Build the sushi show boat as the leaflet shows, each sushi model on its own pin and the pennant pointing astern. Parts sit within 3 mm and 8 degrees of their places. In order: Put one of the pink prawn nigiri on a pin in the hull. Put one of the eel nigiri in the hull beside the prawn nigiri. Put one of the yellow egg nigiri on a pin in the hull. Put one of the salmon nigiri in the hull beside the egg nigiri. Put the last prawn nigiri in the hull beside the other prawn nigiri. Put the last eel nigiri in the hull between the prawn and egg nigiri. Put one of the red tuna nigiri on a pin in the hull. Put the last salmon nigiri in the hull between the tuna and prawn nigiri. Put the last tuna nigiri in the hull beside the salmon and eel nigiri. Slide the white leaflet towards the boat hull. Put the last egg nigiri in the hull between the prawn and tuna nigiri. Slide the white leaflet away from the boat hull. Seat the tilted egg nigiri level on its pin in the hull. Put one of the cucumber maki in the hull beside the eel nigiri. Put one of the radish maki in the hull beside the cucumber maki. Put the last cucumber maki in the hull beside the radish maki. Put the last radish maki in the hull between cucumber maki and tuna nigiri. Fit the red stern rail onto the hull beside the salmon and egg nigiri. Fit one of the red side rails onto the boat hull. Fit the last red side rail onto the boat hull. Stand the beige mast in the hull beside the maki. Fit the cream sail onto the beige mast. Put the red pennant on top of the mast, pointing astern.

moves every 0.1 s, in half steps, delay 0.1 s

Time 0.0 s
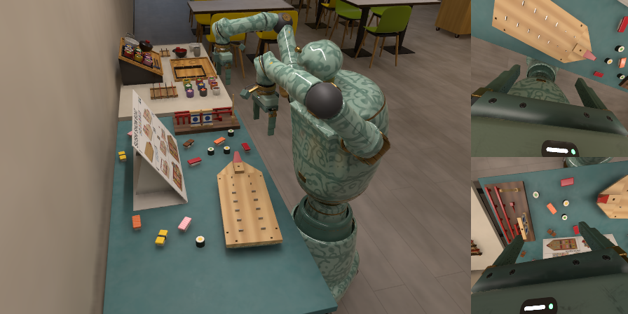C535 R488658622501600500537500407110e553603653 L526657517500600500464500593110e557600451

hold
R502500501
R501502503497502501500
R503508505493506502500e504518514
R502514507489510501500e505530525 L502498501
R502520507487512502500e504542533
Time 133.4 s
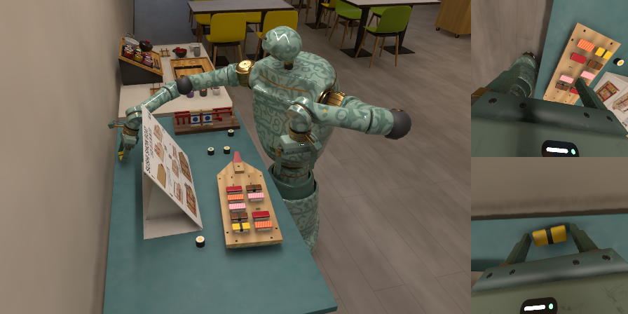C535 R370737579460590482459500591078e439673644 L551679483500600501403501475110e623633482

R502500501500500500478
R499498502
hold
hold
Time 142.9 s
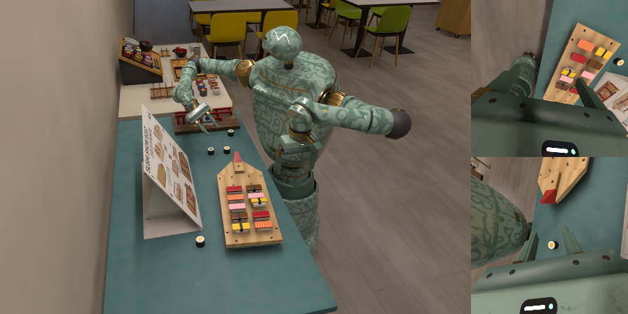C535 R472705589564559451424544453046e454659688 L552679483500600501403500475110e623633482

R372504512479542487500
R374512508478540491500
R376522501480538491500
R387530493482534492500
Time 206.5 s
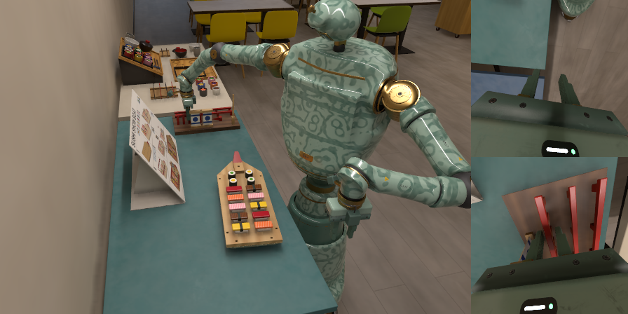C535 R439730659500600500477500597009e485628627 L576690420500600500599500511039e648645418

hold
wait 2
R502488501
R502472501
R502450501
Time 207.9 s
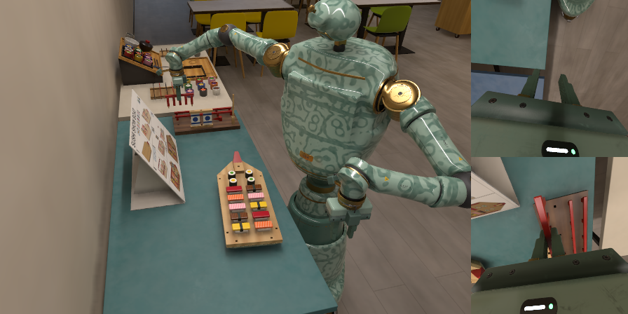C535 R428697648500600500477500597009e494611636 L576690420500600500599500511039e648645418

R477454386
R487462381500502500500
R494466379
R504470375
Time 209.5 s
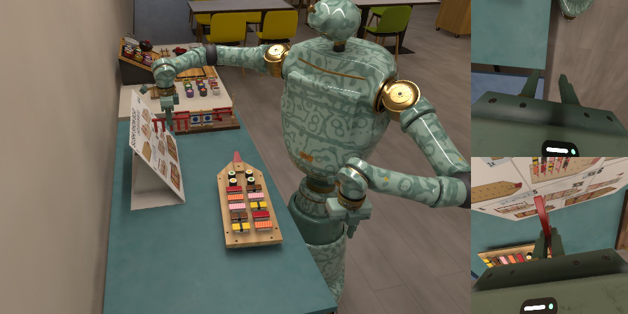C535 R439675544500600500481500598009e472628606 L576690420500600500599500511039e648645418

R545502384500502500500
R549506384
R551508384498502499500
R553510387498502499500
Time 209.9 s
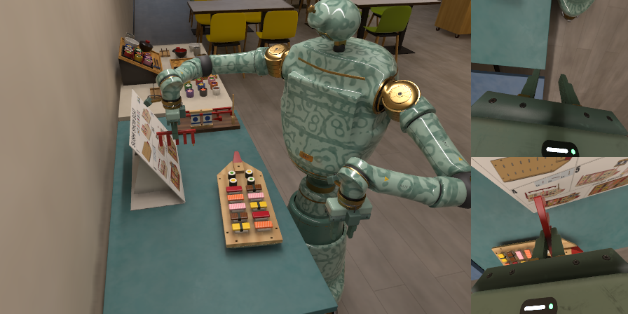C535 R449676519500600501482499598009e467632587 L576690420500600500599500511039e648645418

R554512389e495508402
R558514388500502500500
R560514389e509506400
R563518394e512500401
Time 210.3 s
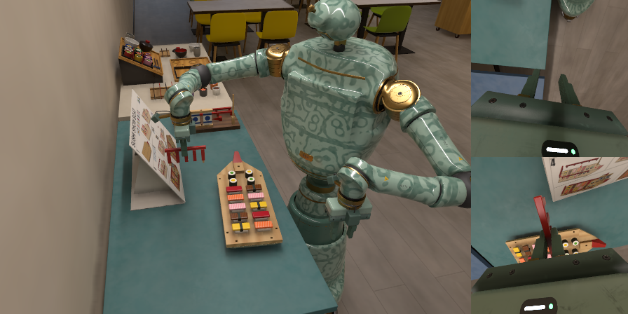C535 R461678496500600501483499599009e467634565 L576690420500600500599500511039e648645418

R565522395e521500400
R567526400497502501500e530506405
R573530401e537504405
R578536407498502499500e544512409
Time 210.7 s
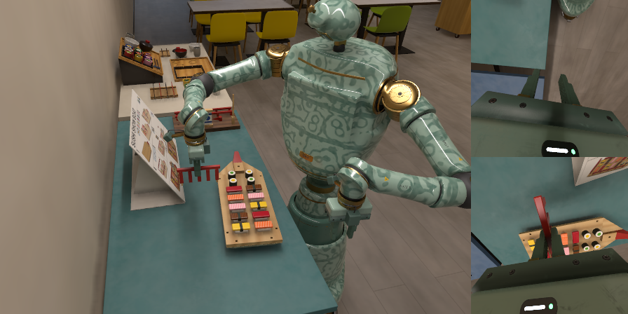C535 R473683476500600501484499599009e471634549 L576690420500600500599500511039e648645418

R578540412e551514411
R584546420e556514417
R588552427e561522425
R592560441497502501500e564532438
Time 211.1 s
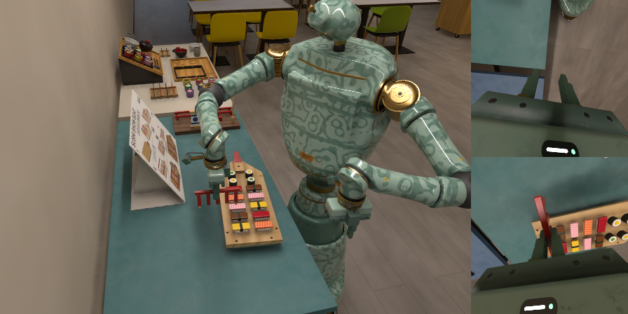C535 R493692456500600501485499599009e485637526 L576690420500600500599500511039e648645418

R592566456e560532450
R591572476
R584574493500500500500
R564562503e530534491
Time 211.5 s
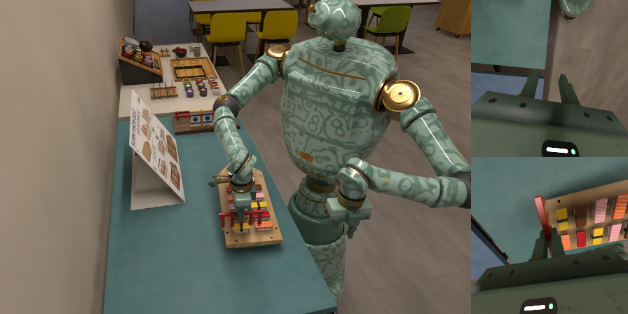C535 R510704448499600500486500599009e494643519 L577690420500600500599500511039e648645418

R538544506e516516497
R515524505e504506499
R505508504
hold
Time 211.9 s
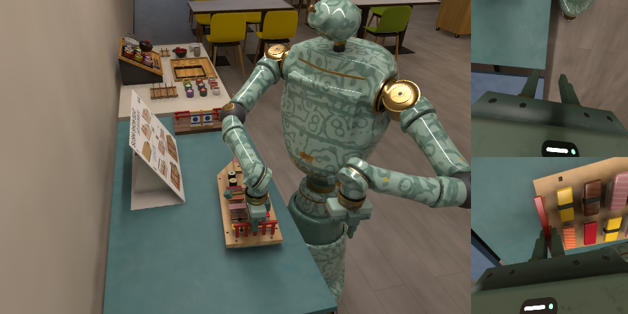C535 R519714448500600500486500599009e499647518 L576690420500600500599500511039e648645418

hold
hold
hold
R498500499
R496502499496500499500
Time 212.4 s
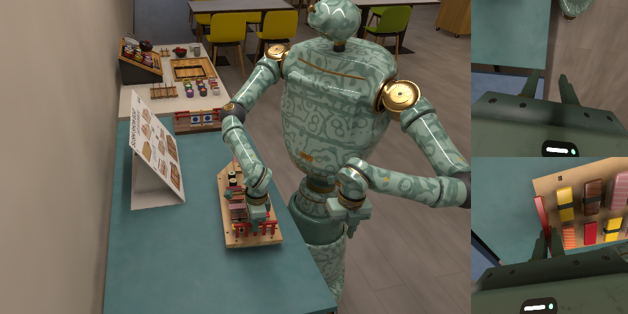C535 R519714448500600500486500599009e499647518 L576690420500600500599500511039e648645418

R498504499
R497508501
R499510502
R502510501
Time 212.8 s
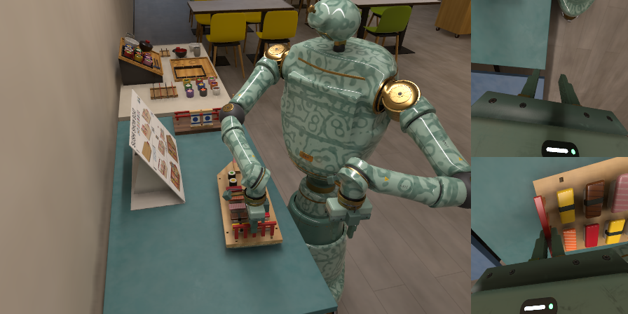C535 R519716448500600498486502599009e498648518 L576690420500600500599500511039e648645418

R502510501
R500510500
R499510502
R499510502
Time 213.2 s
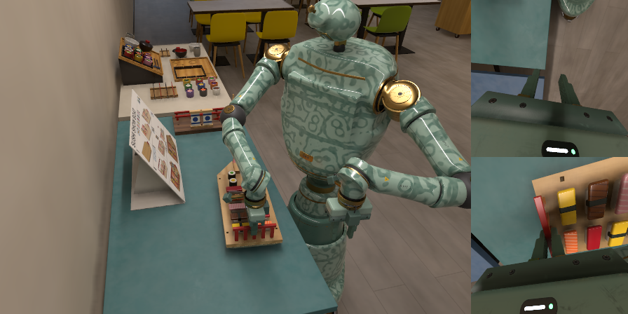C535 R519718448500600498486502599009e499650518 L576690420500600500599500511039e648645418

R499508502
hold
R500504500500500500500
hold
hold
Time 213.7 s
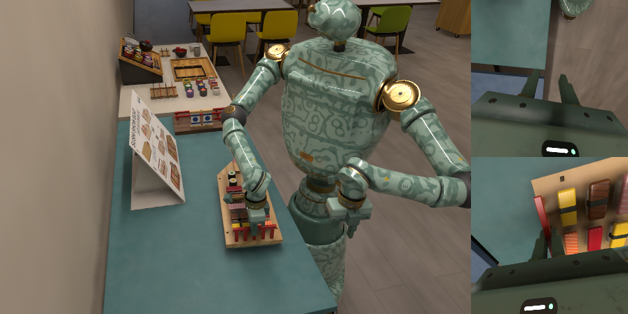C535 R519719448500600498486502599009e500650518 L577690420500600500599500511039e648645418

R500502500500500500511
R500496500
R500476500
R494452500
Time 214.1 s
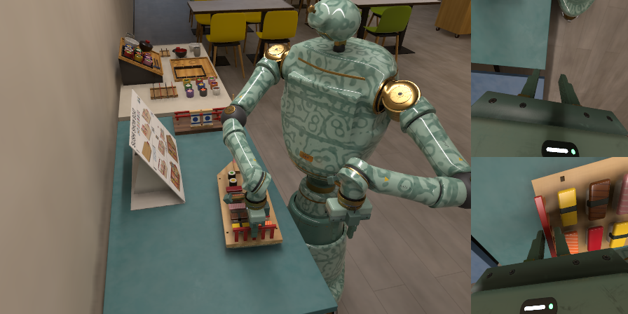C535 R519718448499600499486501599020e500650518 L576690420500600500599500511039e648645418

R465440504
R434440510
R410450532501500498500
R403462553501500498503
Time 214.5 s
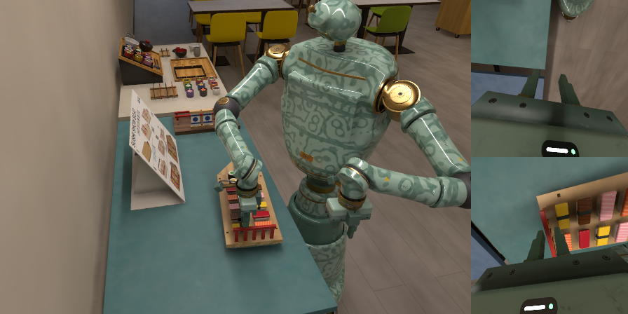C535 R507706451500600498486501599020e490642523 L577690420500600500599500511039e648645418

R409472574
R419476590500498500500
R429480599
R436484603500498500503
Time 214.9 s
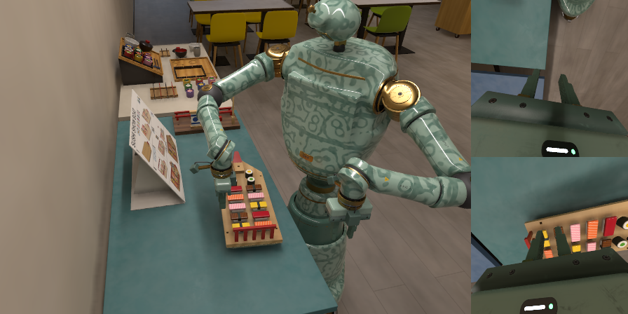C535 R489701468500600498485502599023e475638541 L576690420500600500599500511039e648645418

R443488608
R448490611
R451492615
R455494616
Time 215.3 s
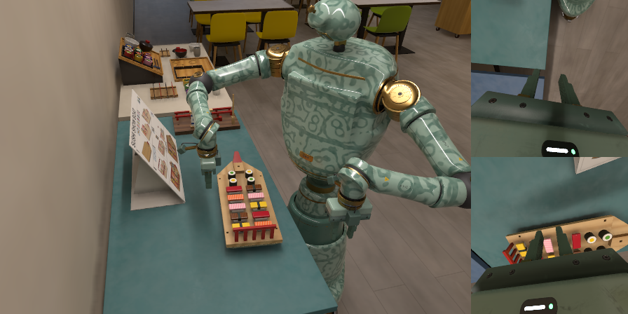C535 R477698491500600498484502599026e467635565 L576690420500600500599500511039e648645418

R458496619503498499500
R461496618
R463498618
R466498621
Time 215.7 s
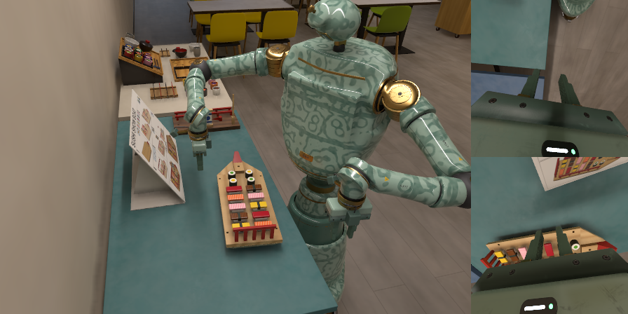C535 R469698512500600498483502599026e466632583 L576690420500600500599500511039e648645418

R470500623502498501500
R470500621
R472500621
R474500622
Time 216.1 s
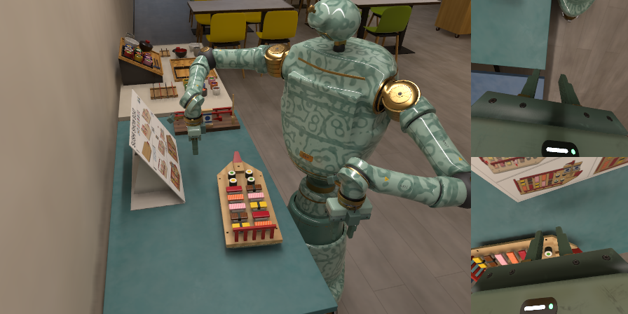C535 R462698538500600498482502598026e472628607 L576690420500600500599500511039e648645418

R476500622502498501500
R478502623
R480502622
R482502622500498500500
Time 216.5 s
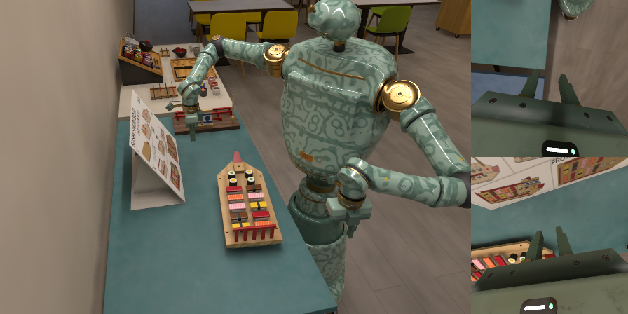C535 R457698563500600499482501598026e483621626 L576690420500600500599500511039e648645418

R486504624
R485504625
R489506622e553474538
R491506621502498501500e552478533
